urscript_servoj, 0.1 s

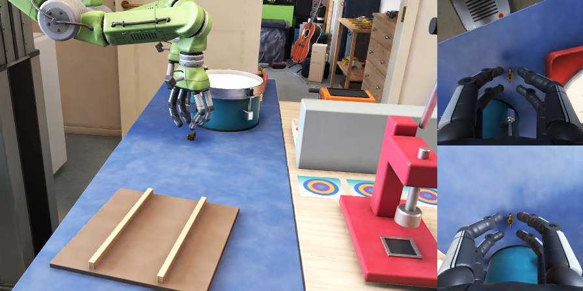R joints -2 -17 58 56 138 121 -10, 479 -187 53, 0 0 -100, -87 49 0, 22, tips 18 -19 146, 18 19 147, -18 19 147, -18 -19 146. L joints -13 -10 20 100 126 140 30, 406 121 50, 0 0 -100, 33 94 0, 22, tips 18 19 146, 18 -19 146, -18 -19 147, -18 19 146. Torso joints 836. Base. Camera 625 -1258 459, -6 92 -40, 100 8 4
servoj([-0.0292, -0.2924, 1.0180, 0.9834, 2.4138, 2.1120, -0.1785]) # right
rq_move(210) # right
set_thumb([0.018, -0.019, 0.146]) # right
set_index([0.018, 0.019, 0.147]) # right
set_middle([-0.018, 0.019, 0.147]) # right
set_ring([-0.018, -0.019, 0.146]) # right
servoj([-0.2346, -0.1766, 0.3423, 1.7376, 2.1908, 2.4508, 0.5185]) # left
rq_move(210) # left
set_thumb([0.018, 0.019, 0.146]) # left
set_index([0.018, -0.019, 0.146]) # left
set_middle([-0.018, -0.019, 0.147]) # left
set_ring([-0.018, 0.019, 0.146]) # left
set_torso([0.836])
set_base([0.000, 0.000, 0.0000])

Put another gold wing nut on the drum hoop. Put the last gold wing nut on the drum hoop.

servoj([-0.0315, -0.2778, 0.9953, 0.9749, 2.4241, 2.0921, -0.1607]) # right
set_ring([-0.018, -0.020, 0.146]) # right
servoj([-0.2301, -0.1754, 0.3276, 1.7416, 2.2181, 2.4223, 0.5371]) # left
rq_move(211) # left
set_base([0.000, 0.000, -0.0001])
